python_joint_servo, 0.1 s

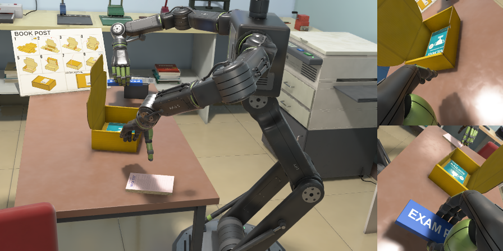R joints 85 47 -103 54 135 -83 -97, 505 -322 115, -11 0 -99, -14 99 1, 41, tips 15 20 124, 21 75 125, 4 76 125, -12 77 121, -27 72 109. L joints 101 74 -131 114 111 -27 -42, 386 256 84, -1 -6 -100, -50 87 -5, 96, tips 15 21 118, 21 -115 120, 4 -116 120, -13 -116 116, -28 -112 97. Torso joints 434. Base. Camera 291 1575 762, -4 -91 -40, -100 1 8
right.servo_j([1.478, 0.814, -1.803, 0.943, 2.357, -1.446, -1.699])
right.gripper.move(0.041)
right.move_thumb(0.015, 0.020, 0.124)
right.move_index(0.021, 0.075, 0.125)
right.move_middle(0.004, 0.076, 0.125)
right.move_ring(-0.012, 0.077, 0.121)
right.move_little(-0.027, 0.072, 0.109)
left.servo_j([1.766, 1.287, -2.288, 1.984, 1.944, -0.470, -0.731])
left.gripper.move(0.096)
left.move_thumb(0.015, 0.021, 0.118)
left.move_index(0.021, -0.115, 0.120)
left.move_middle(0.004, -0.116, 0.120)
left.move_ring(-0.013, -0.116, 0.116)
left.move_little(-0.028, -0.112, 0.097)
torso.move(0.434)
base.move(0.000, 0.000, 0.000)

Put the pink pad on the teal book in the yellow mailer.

right.servo_j([1.474, 0.814, -1.797, 0.941, 2.353, -1.448, -1.699])
right.gripper.move(0.026)
right.move_thumb(0.016, 0.031, 0.122)
right.move_index(0.020, 0.068, 0.124)
right.move_middle(0.004, 0.075, 0.125)
right.move_ring(-0.012, 0.075, 0.121)
left.servo_j([1.646, 1.331, -2.145, 1.897, 2.118, -0.660, -1.069])
left.move_index(0.021, -0.118, 0.117)
left.move_ring(-0.012, -0.116, 0.116)
left.move_little(-0.028, -0.113, 0.096)
